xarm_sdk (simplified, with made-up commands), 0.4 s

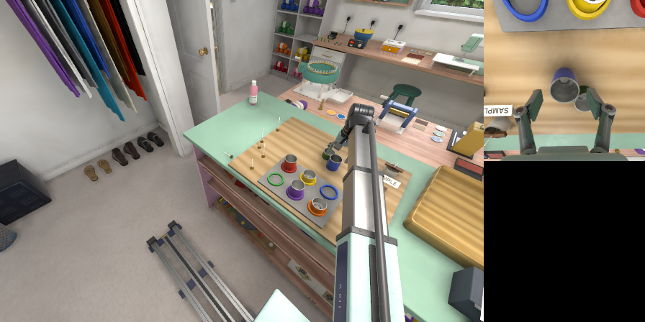R 760 322 94, 0 0 -100, 0 100 0, 75. Base. Camera 12 225 724, 49 47 -74, 69 -73 0
arm.set_servo_cartesian([759.7, 321.9, 94.0, -179.9, -0.1, -180.0])
arm.set_gripper_position(668)
base.move(0.0, 0.0, 0.0)

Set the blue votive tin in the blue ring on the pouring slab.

arm.set_servo_cartesian([759.7, 322.0, 68.1, -180.0, 0.0, -180.0])
base.move(0.0, -0.1, 0.0)
